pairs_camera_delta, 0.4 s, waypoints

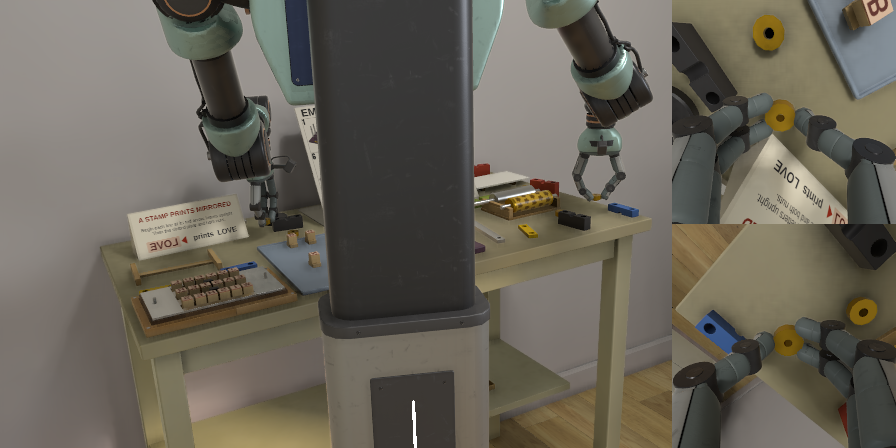R 580 -70 1509, 7 95 30, -97 -1 25, 16, tips 0 -16 145, 12 17 146, -12 18 147. L -160 -14 1517, 7 95 30, -23 31 -92, 15, tips 0 16 145, 12 -17 147, -12 -16 146. Base. Camera 479, -7 -95 -30

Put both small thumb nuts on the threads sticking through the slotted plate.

R: position x=-51 y=-32 z=-28 rotation rx=-2.3 ry=-25.1 rz=-7.8 grip=-15 thumb thumb_x=+0 thumb_y=+13 thumb_z=-5 index index_x=+0 index_y=-10 index_z=-3 middle middle_x=+0 middle_y=-11 middle_z=-4 | L: position x=+3 y=-44 z=-10 rotation rx=-1.8 ry=-23.9 rz=-7.9 grip=-15 thumb thumb_x=+0 thumb_y=-13 thumb_z=-6 index index_x=+0 index_y=+11 index_z=-4 middle middle_x=+0 middle_y=+9 middle_z=-4 | base forward=+0 left=+0 turn_left=+0.0
